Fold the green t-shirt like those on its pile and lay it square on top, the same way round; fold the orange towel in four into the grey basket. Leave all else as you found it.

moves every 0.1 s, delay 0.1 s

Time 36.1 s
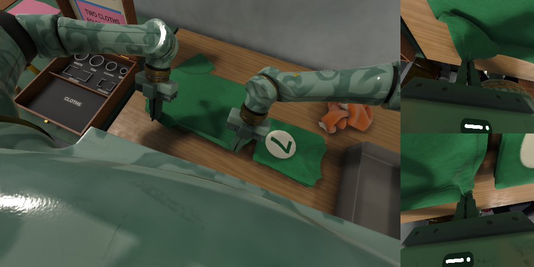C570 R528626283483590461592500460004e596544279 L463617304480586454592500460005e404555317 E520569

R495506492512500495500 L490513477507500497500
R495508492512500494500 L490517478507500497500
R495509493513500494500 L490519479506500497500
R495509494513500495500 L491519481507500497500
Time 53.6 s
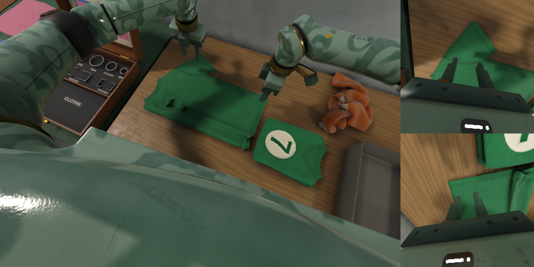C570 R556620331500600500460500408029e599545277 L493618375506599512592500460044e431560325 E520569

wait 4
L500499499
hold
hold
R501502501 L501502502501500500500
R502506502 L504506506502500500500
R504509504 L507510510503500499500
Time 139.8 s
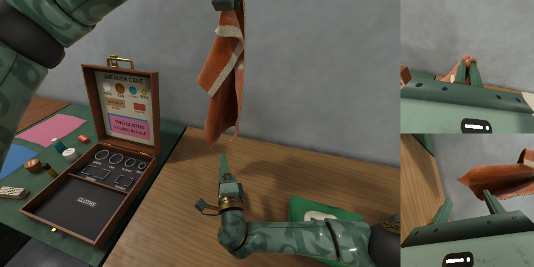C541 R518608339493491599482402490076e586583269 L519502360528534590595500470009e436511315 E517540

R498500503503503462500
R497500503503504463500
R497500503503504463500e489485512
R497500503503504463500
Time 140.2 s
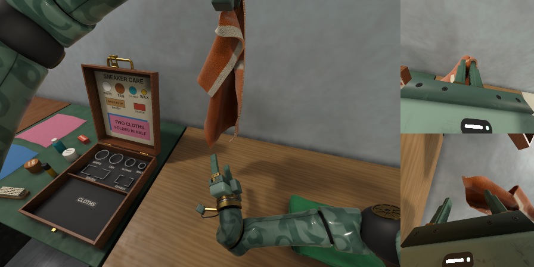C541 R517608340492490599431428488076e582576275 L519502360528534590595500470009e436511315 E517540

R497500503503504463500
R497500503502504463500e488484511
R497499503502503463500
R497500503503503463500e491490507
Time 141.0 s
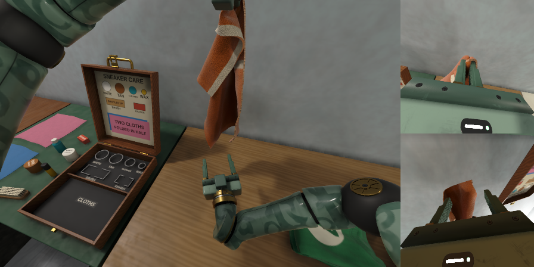C541 R515609343493490599406533496076e574568280 L519502360528534590595500470009e436511315 E517540

R497500503503503463500e498502500
R497500503502503465500e497500501
R497500503502503468500e497500500
R498500502502502477500
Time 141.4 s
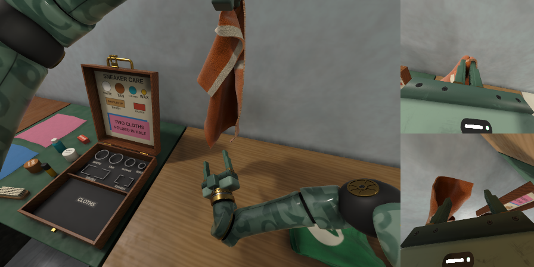C541 R513609345492491599436576502076e573569280 L519502360528534590595500470009e436511315 E517540

R499500500501501488500
hold
R500499500500500499500
hold
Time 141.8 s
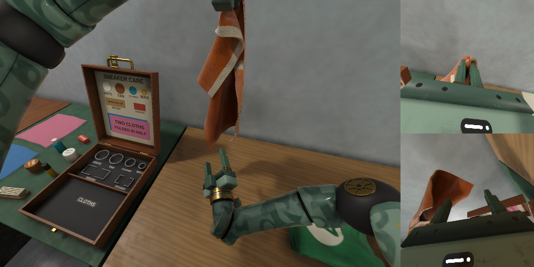C541 R513609345492491599445583504076e572568281 L519502360528534590595500470009e436512315 E517540

hold
R498499511
R497498522500500500496e493499502
R496498527e493502501
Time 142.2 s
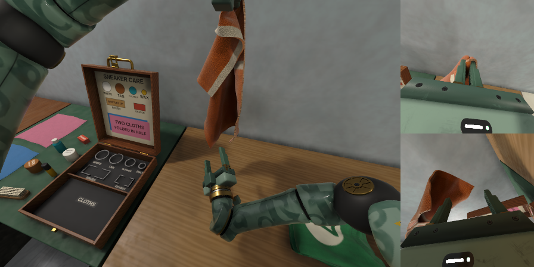C541 R513609350492490599445583504074e570568281 L519502360528534590595500470009e436511315 E517540

R497499527500500500496e493504500
R496498527e492503499
R497499524e492504499
R498499515e495502499
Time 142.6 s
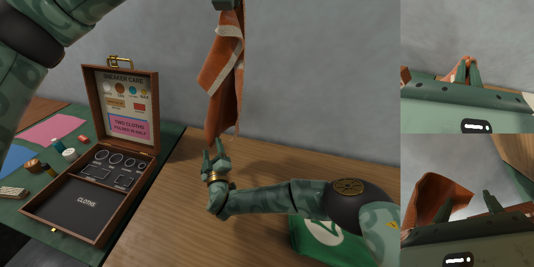C541 R511608362492490599445583504070e566570281 L519502360528534590595500470009e436511315 E517540

Re499501499
hold
hold
hold
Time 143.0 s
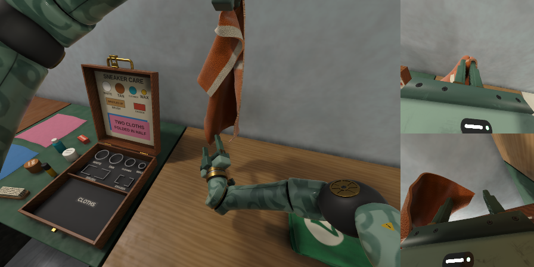C541 R511608363492490599445583504070e566570281 L519502360528534590595500470009e436511315 E517540

hold
hold
hold
hold
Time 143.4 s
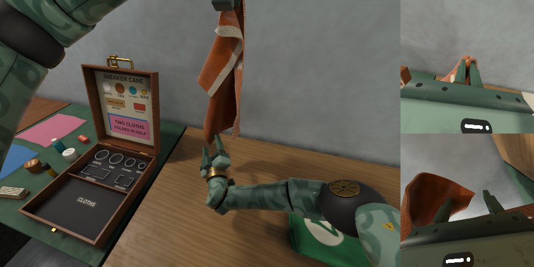C541 R511608363492491599445583504070e566570281 L519502360528534590595500470009e436511315 E517540

R500500500500500500486
hold
hold
R500499499
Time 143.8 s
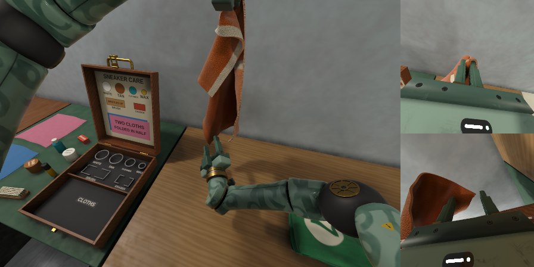C541 R511608363492491599445583504056e566570281 L519502360528534590595500470009e436511315 E517540

R500499499500500500486
hold
hold
hold
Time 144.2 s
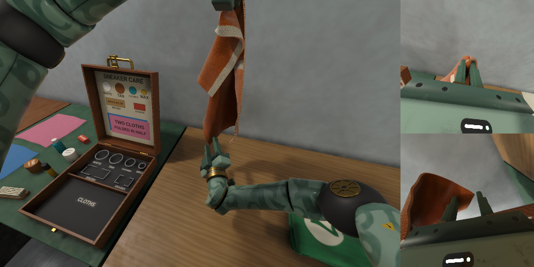C541 R511608363492491599445583504042e566570281 L519502360528534590595500470009e436511315 E517540

hold
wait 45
R500499499500500500490
R500499499500500500490
R500499500500500500496
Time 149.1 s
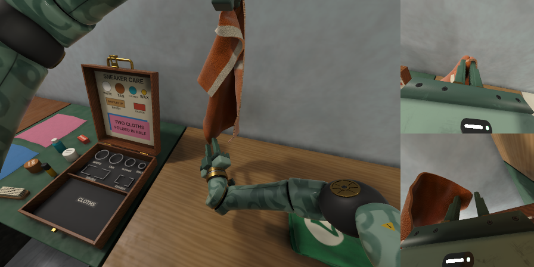C541 R511608363492491599445583503032e566570281 L519502360528534590595500470009e436511315 E517540

hold
hold
hold
hold
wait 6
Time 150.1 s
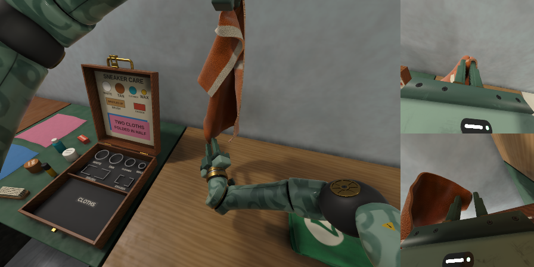C541 R511608363492491599444583503029e566570281 L519502360528534590595500470009e436511315 E517540

hold
R500500499500500500486
hold
hold
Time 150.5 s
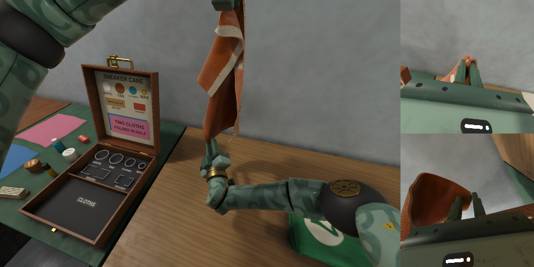C541 R511608363492491599444583503015e566570281 L519502360528534590595500470009e436511315 E517540

hold
R500499500500500500486
hold
hold
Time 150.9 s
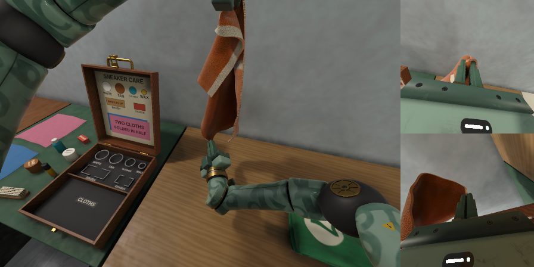C541 R511608363492491599444583503003e566570281 L519502360528534590595500470009e436511315 E517540

hold
hold
hold
hold
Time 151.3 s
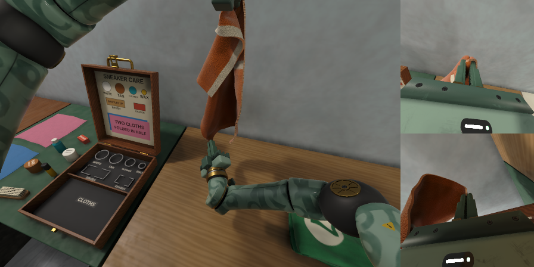C541 R511608363492491599444583503003e566570281 L519502360528534590595500470009e436511315 E517540

hold
hold
hold
hold
hold
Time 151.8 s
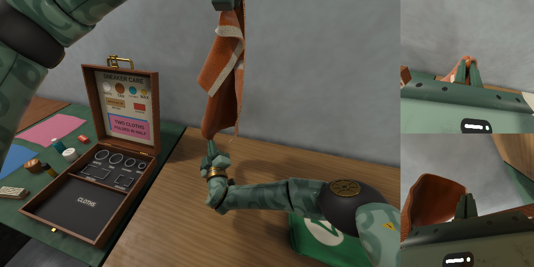C541 R511608363492491599444583503003e566570281 L519502360528534590595500470009e436511315 E517540

hold
R503497497500501503500 L496503501
R507494495499502506500 L491507503499500500500
R511491493499502510500 L486512505498500501500
R515488492500503513500 L482515506498500501500
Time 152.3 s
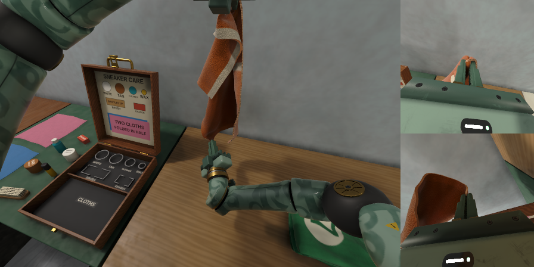C541 R513607362494492599440580503003e570570280 L516505361528535589595500470009e433514316 E517540

R517486491499505516500 L480519508497500501500
R517484491499505517500 L479520509497500501500
R517483490499505518500 L479521508497500501500
R517482490499505518500 L480522507497500501500
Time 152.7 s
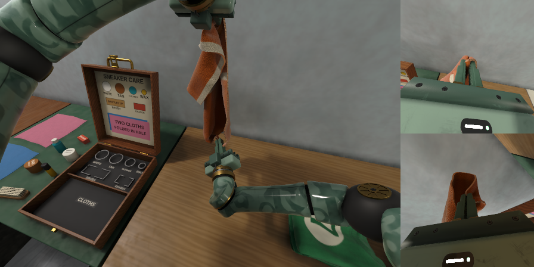C541 R520601358503493600423563506003e579571278 L507513365528539588595500470009e424520316 E517540

R517481491500506518500 L481522507496499501500
R516481491500506518500e514503494 L483522506496499501500
R514481492499505518500 L485522505497500501500
R513480493499505518500 L487523505497500501500
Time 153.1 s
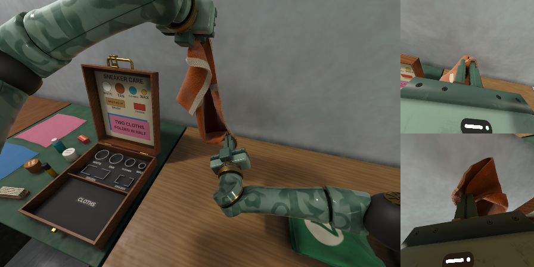C541 R528592354512497599409540512003e586572275 L499523368527544586596500470009e416526315 E517540

R513480493499506518500 L489523504497500501500
R512479492499505518500 L491523502496500501500
R512477493499505518500 L491523502496500501500
R511477493499506518500 L492524502496500501500
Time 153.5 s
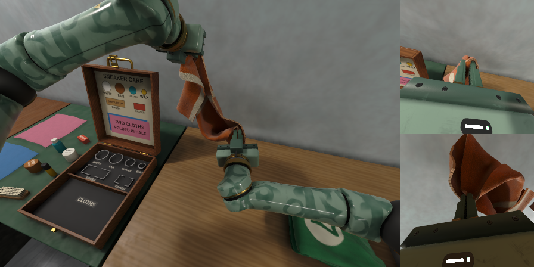C541 R533583351519504598403514518003e590575272 L495533370526549583595500470009e412531315 E517540

R510477493499506517500 L493524502496500501500
R510476493499505517500 L493524501495500502500
R511474493499505518500e501503497 L494524501495500502500
R511474493499505518500e498503499 L495525501496500501500
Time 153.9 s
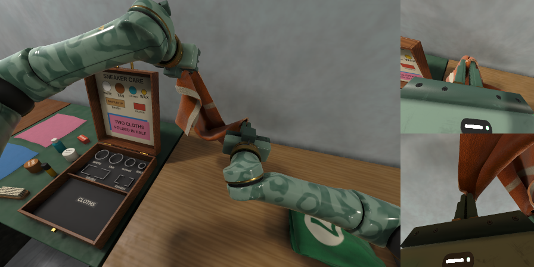C541 R538573348525512596404489526003e591577270 L492544371525555580595500470009e409535314 E517540

R510473494499506518500e495505500 L495526501496500501500
R508473494499506518500 L494525501495500501500
R507473495499505518500 L495524501495500501500
R506473495499505518500 L496525500496500502500
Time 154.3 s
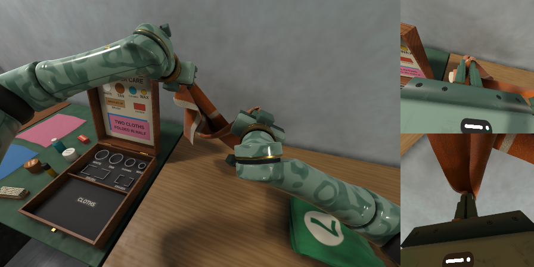C541 R542562346528521594413464534003e588579270 L490556372524561576595500470009e408540313 E517540

R505473496499506518500 L498525499496500502500
R503473497499506518500 L498525499495500501500e500505500
R501473498499506517500 L498524499495500501500
R500473498499506517500 L500523498496500501500
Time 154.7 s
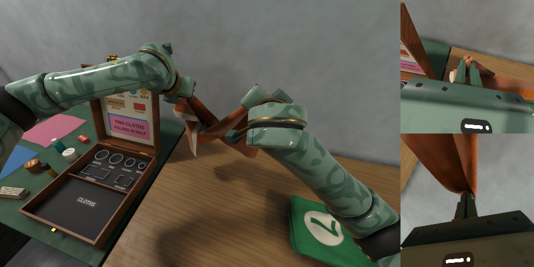C541 R544550344528531591429443541003e577581274 L489567372523566571595500470009e407542313 E517540

R499473498499505518500 L502523498496500501500
R499473499500505518500 L503523497496500502500
R499473499500506517500e468486510 L505523496496500502500
R498472499499506517500 L507523495496500501500
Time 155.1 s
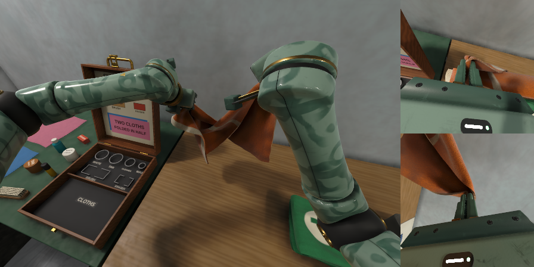C541 R543539344525540588450427547003e562577278 L489577371521571567595500470009e409546314 E517540

R497472500499505518500 L509523494496500501500
R496473500499505518500e471477508 L510523493496500501500
R497472500499506518500e480473508 L511522493496500501500
R496472500499506517500e485471508 L513522492496500501500
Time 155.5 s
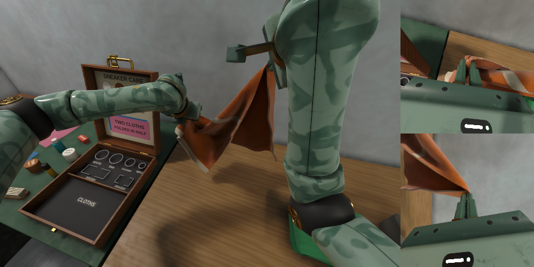C541 R542527344519548585475418552003e549567282 L494588369520575563595500470009e413550316 E517540

R494472501500505517500e490470507 L514522491496500501500
R494472502500505518500e497469507 L515523491496500501500
R494474502499505517500e502469506 L515520491496500501500
R494477502499504515500e503473504 L513518492496500501500
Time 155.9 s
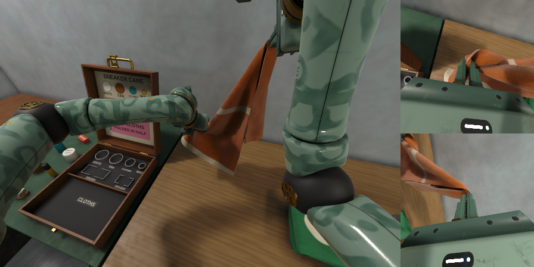C541 R540515345512554583501416554003e547553285 L500598365518579558595500470009e420554317 E517540

R494482502500503511500e504479503 L511513493497500501500
R495487501500503508500e503485502 L508510495498500501500
R498492500e500494500
L501501499
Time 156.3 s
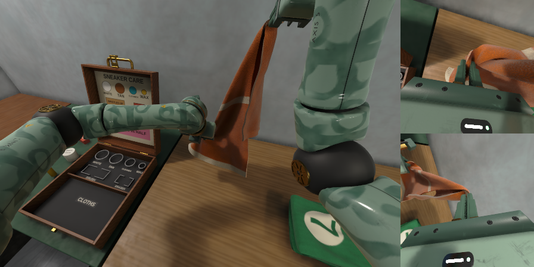C541 R538509346508557582516418555003e547546285 L504603363517582555595500470009e424555318 E517540

hold
R500499499501500501500
hold
hold
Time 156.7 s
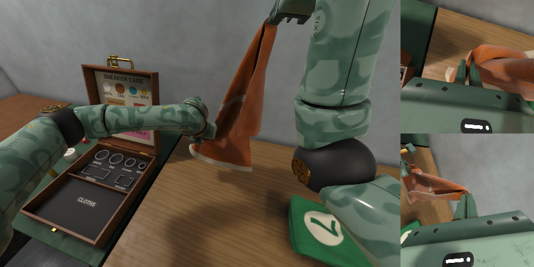C541 R537509346507556582517418555003e548547286 L504604363517582555595500470009e424556318 E517540

L500500499500500500508
L500500499500500500513
L501501499
L501501498500500500514
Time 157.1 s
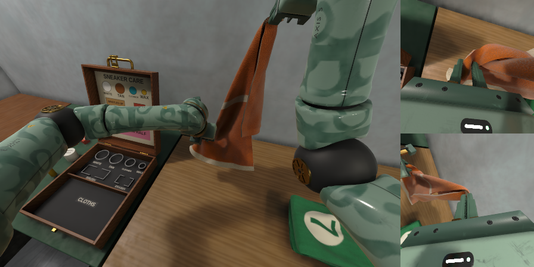C541 R538508346507556582517418555003e548547286 L504604363517582555595500470022e424556318 E517540

hold
L499499497501500500509
L497498496503503499500
L495496496505506498507
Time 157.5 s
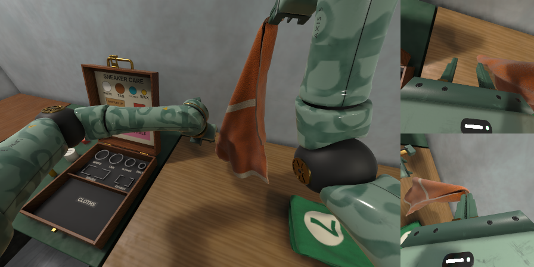C541 R538508346507556582517418555003e548547285 L504604362518581555595500470045e422556318 E517540

L489491494507508497500
L484486491509510496506
L481482488510511495500
L481481487510511495504
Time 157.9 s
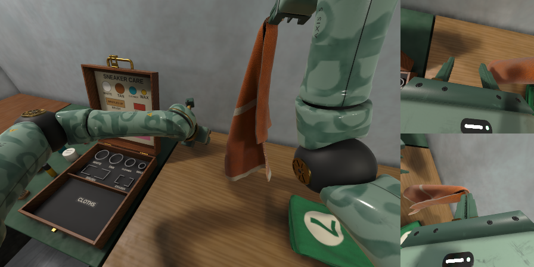C541 R538508346507556582517418555003e548547285 L499600359529573561590499457058e409556313 E517540

L485482486511511494500
L489483485511511493500
L491484484510512491500
L492484484510512490505
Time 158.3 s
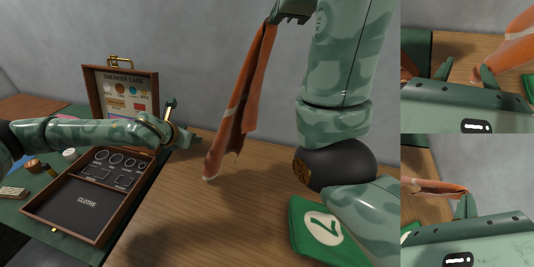C541 R538508346507556582517418555003e548547286 L493592353547559566582499443062e394556303 E517540

L492485484511512490500
L493485484511512489500
L493485483510512489500
L493485483510512489503
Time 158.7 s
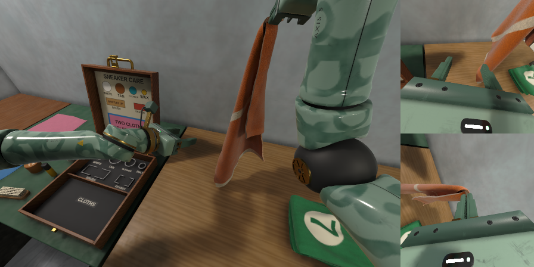C541 R538508346507556582517418555003e548547286 L489585346566540563570497428067e382555291 E517540

L493486484510511490500
L494488485509510491500
L495490489507508493500
L497493492505506496500
